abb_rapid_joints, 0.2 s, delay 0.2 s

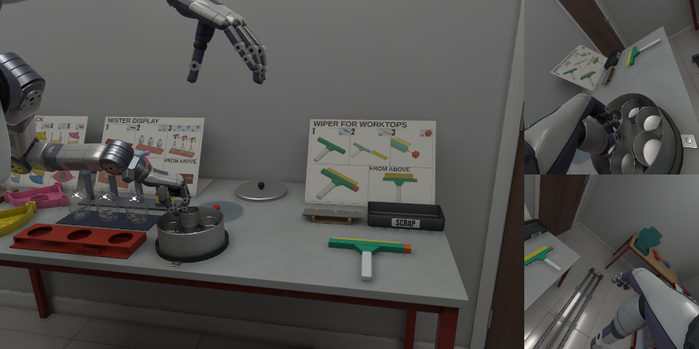R joints 116 -1 -88 70 -101 89 -109, 581 112 508, 0 0 -100, 100 0 0, 96, tips 15 -12 123, 21 106 124, 4 106 125, -13 107 122, -28 104 102. L joints -45 31 21 135 3 -56 47, 333 427 109, 19 11 -98, -86 -46 -22, 0, tips 15 -37 124, 24 -53 125, 5 -51 125, -10 -43 56, -22 -42 51. Torso joints 768. Base. Camera 788 -594 583, -20 92 -33, 98 20 -4
T_ROB_R: MoveAbsJ [116.3,-1.0,-87.9,70.5,-100.8,88.5,-108.6], vmax, fine, tool0;
T_ROB_R: g_MoveTo 96.0;
T_ROB_R: Set_thumb [14.9,-12.0,123.1];
T_ROB_R: Set_index [21.1,105.6,124.2];
T_ROB_R: Set_middle [3.9,106.3,125.3];
T_ROB_R: Set_ring [-12.6,106.7,121.6];
T_ROB_R: Set_little [-28.2,104.3,102.2];
T_ROB_L: MoveAbsJ [-44.8,31.4,21.4,135.2,3.2,-55.6,46.6], vmax, fine, tool0;
T_ROB_L: g_MoveTo 0.3;
T_ROB_L: Set_thumb [14.9,-36.9,123.7];
T_ROB_L: Set_index [23.7,-53.3,125.0];
T_ROB_L: Set_middle [5.3,-51.2,125.3];
T_ROB_L: Set_ring [-9.9,-42.6,55.9];
T_ROB_L: Set_little [-21.9,-41.7,50.8];
Set_torso [768.1];
Set_base [0.0,0.0,0.0];

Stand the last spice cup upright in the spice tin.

T_ROB_L: MoveAbsJ [-45.1,31.5,21.3,134.9,3.7,-55.0,46.4], vmax, fine, tool0;
T_ROB_L: g_MoveTo 0.0;
T_ROB_L: Set_thumb [16.1,-49.6,119.5];
T_ROB_L: Set_index [22.3,-47.3,122.4];
T_ROB_L: Set_middle [5.3,-44.5,121.7];
T_ROB_L: Set_ring [-10.2,-42.1,56.0];
T_ROB_L: Set_little [-21.4,-41.3,51.2];
